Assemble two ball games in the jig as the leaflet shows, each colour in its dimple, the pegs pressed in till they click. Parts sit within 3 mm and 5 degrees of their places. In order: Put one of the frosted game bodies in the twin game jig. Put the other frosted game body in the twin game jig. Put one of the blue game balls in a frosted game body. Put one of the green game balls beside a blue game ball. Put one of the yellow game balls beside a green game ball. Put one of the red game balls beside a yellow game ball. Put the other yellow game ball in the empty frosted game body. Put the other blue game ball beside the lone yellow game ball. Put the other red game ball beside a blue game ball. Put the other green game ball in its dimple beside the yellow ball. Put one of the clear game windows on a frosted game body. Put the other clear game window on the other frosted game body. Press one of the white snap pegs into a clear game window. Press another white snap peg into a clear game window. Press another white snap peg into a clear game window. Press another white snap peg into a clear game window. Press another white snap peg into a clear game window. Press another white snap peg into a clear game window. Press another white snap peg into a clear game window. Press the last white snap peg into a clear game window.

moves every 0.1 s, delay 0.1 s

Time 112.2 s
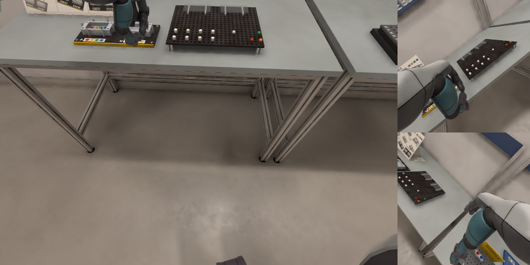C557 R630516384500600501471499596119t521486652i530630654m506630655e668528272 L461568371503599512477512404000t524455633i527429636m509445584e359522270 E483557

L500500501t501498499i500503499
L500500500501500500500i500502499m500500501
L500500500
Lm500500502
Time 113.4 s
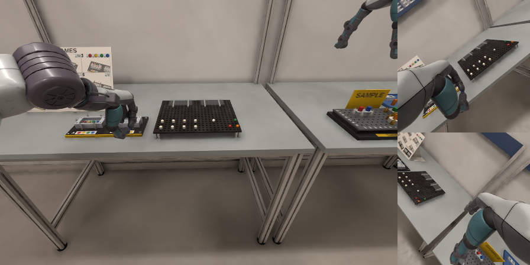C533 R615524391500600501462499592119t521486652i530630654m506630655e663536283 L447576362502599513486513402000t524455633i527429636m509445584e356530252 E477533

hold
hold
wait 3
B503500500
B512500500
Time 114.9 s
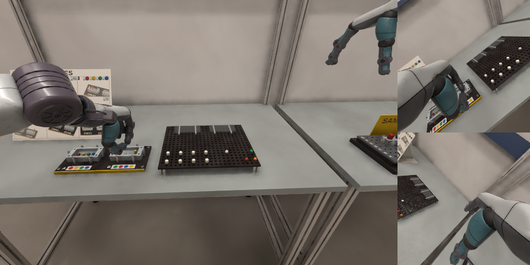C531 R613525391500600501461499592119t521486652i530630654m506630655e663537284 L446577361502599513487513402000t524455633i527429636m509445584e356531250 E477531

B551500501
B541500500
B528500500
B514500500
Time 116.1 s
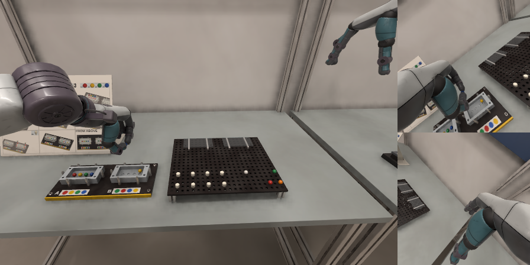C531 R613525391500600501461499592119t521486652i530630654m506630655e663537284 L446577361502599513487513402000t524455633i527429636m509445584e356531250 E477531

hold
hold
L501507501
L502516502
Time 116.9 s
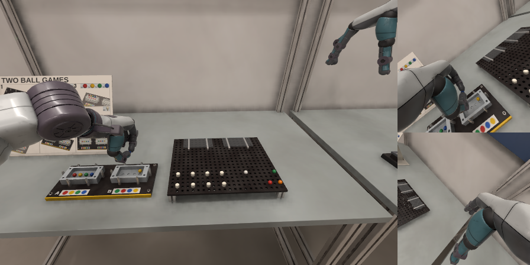C531 R613525391500600501461499592119t521486652i530630654m506630655e663536284 L447587363502599513487513402000t524455633i527429636m509445584e356537251 E477531

L501525500
L500518500
L500511500
L500506500
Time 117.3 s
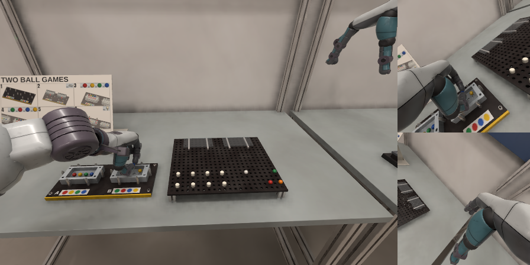C531 R613525391500600501461499592119t521486652i530630654m506630655e663536284 L448598363502599514486514402000t524455633i527429636m509445584e356543252 E477531

L500502500
hold
hold
L500501500
L500502499500499500500
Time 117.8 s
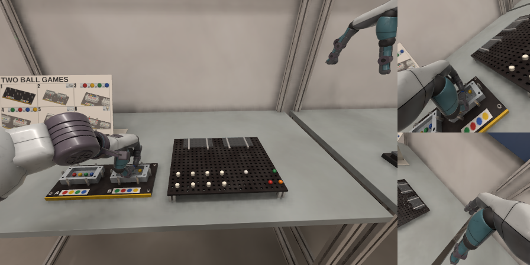C531 R613525391500600501461499592119t521486652i530630654m506630655e663536284 L448600363502599514486514402000t524455633i527429636m509445584e356544252 E477531

L500502499
hold
hold
Li500502499m500500501
L500499500t500499500i500501500m500500501
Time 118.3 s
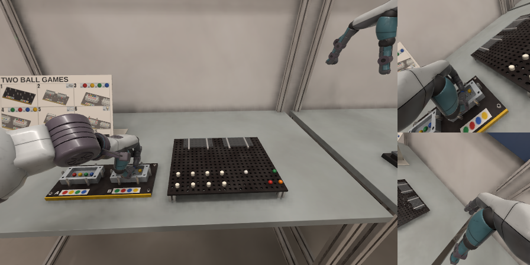C531 R613525391500600501461499592119t521486652i530630654m506630655e663536284 L448601363502599514487514402000t524455633i527429636m509445584e356544252 E477531

Lt500501500i500499500m500500499
Lm500500499
Lt500501500i500499500
Lt500501500i500499500
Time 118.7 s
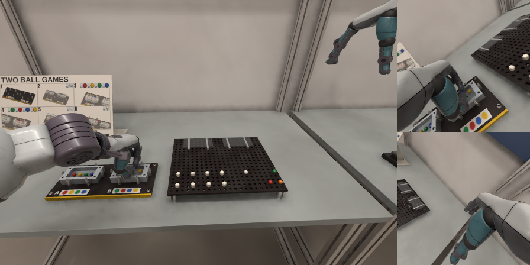C531 R613525391500600501461499592119t521486652i530630654m506630655e663536284 L448600363502599514487514402000t524456634i527428636m509445584e356544252 E477531

Lt500503500i500497500
Lt500504500
Lt500502500i499497500m500500503
Lt500501500m500500506
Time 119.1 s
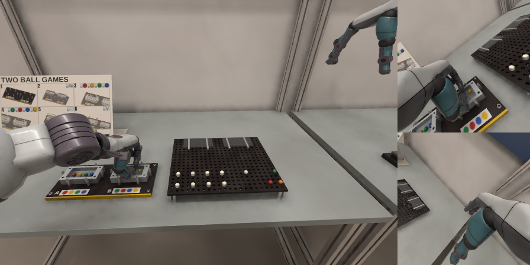C531 R613525391500600501461499592119t521486652i530630654m506630655e663536284 L448600363502599514487514402003t524459633i527425636m509445584e356544252 E477531

Lm500500507
L500496500
L500491500i500500499m500500503
L502483500
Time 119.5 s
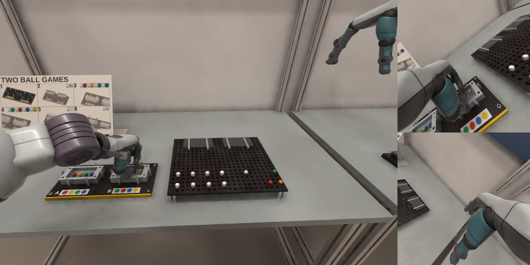C531 R613525391500600501461499592119t521486652i530630654m506630655e663536284 L448600363502599514487514402005t524460633i526423636m509446591e356544252 E477531

L506478499e502485503
L518478498
L535485495
L547493493499500500500e521495529
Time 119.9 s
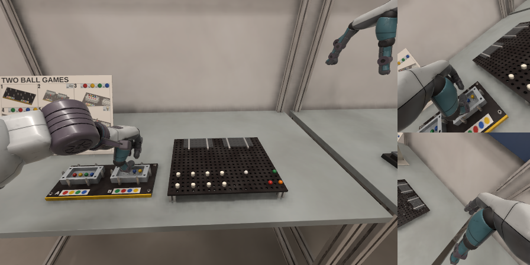C531 R613525391500600501461499592119t521486652i530630654m506630655e663537284 L451592363502599514487514402005t524460633i526423635m509446593e357539254 E477531

L552497494498501501500e523495532
L553498493e527496534
L553500492498501500500e528498533
L552499493498501500500e529497532
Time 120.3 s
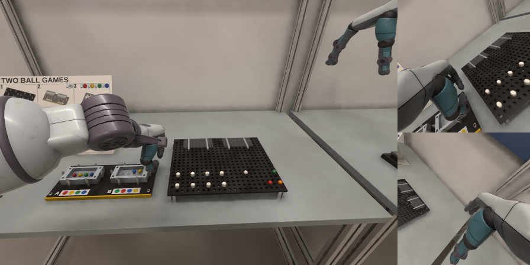C531 R613526391500600501461499592119t521486652i530630654m506630655e663537284 L471591359501599512486512402005t524460633i526423635m509446593e367538266 E477531

L552500493498502500500e532497532
L553500493e535498532
L553500492498501500500e537498531
L553500492498501500500e539498530
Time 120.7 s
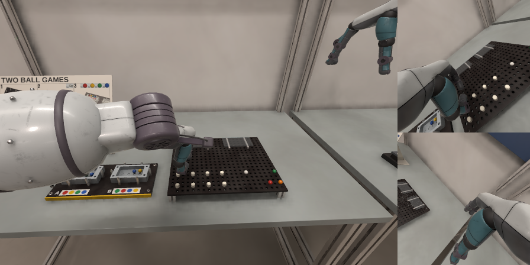C531 R613525391500600501461499592119t521486652i530630654m506630655e663536284 L493590356502600510484510402005t524460633i526423635m509446593e380537280 E477531

L553500492498501500500e539498528
L553500493499502500500e543497527
L552499493499502500500e544497525
L552500492499501500500e544499523
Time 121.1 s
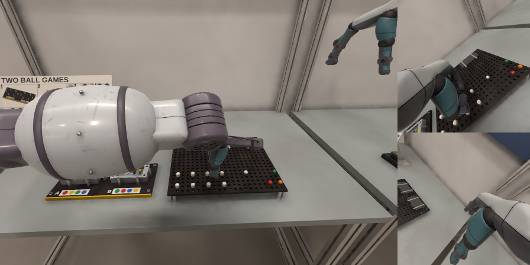C531 R613525391500600501461499592119t521486652i530630654m506630655e663536284 L515590353502600507483507402005t524460633i526423635m509446593e397536292 E477531

L552500492498501500500e547501522
L552500493e547500520
L551500493499501500500e546499517
L543504494499502500500e540502513
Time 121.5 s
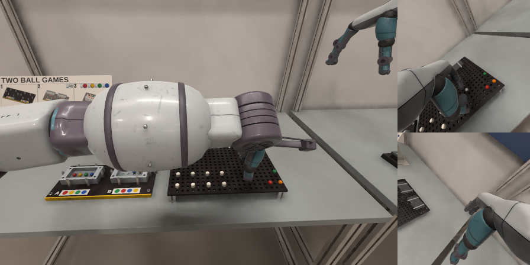C531 R613525391500600501461499592119t521486652i530630654m506630655e663536284 L537590350501600504481504402005t524460633i526423635m509446593e416535301 E477531

L532509495499502500500e530505509
L518514497499501500500e517507505
L507513499
L500511500
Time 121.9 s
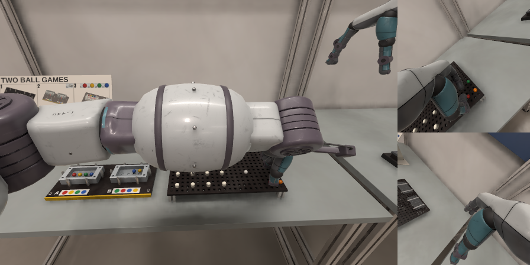C531 R613525391500600501461499592119t521486652i530630654m506630655e663536284 L551594347500600502479502402005t524460633i526423635m509446593e429536305 E477531

L499508500
hold
hold
L500501500
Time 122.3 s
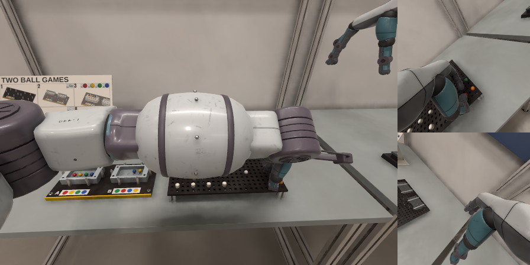C531 R613525391500600501461499592119t521486652i530630654m506630655e663536284 L551597347501600502479502402005t524460633i526423635m509446593e430539305 E477531

L500506500
L500511500
L500512500
L500509500
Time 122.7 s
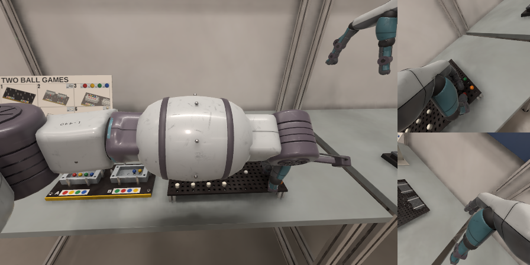C531 R613525391500600501461499592119t521486652i530630654m506630655e663536284 L551599347501600502479502402005t524460633i526423635m509446593e430540305 E477531

L500505499
hold
L500501500
hold
